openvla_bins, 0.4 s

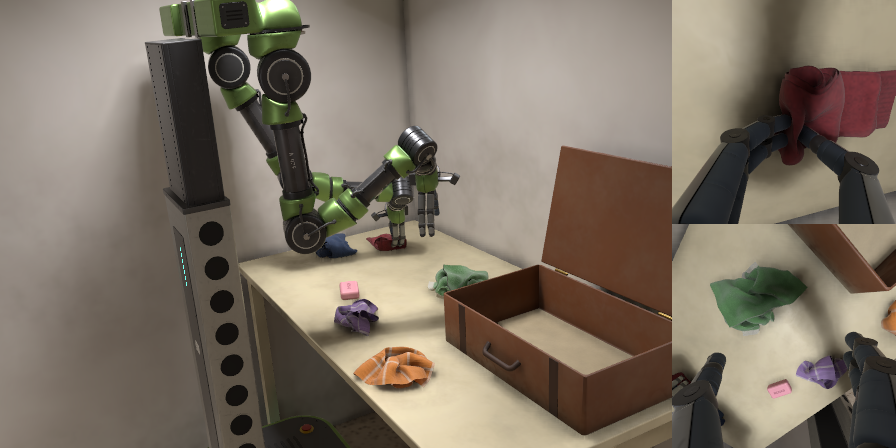R 252 -10 1764, 15 93 34, -29 37 -88, 126, tips 0 -75 146, 12 74 147, -12 74 147. L 206 64 2281, 6 89 44, -21 -42 88, 6, tips 0 22 144, 12 -1 146, -12 -2 145. Base. Camera 815, -9 -95 -31

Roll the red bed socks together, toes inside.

128 128 128 128 128 128 255 128 128 128 128 128 128 128 128 128 126 117 126 106 126 122 0 128 128 128 128 128 128 128 128 128 128 128 128
